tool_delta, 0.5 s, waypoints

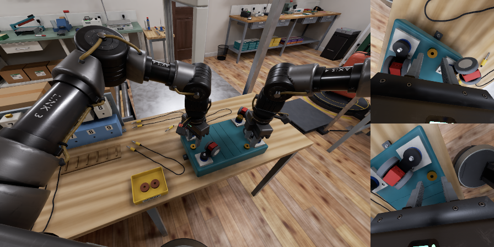R 277 486 392, -1 100 0, 10 0 -100, 40. L 37 486 390, 0 100 0, -62 0 78, 40. Base. Camera 602, 0 70 71, 100 0 0

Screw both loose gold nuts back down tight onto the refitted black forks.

R507501537500501500500 L495502537500500470500 B500500500
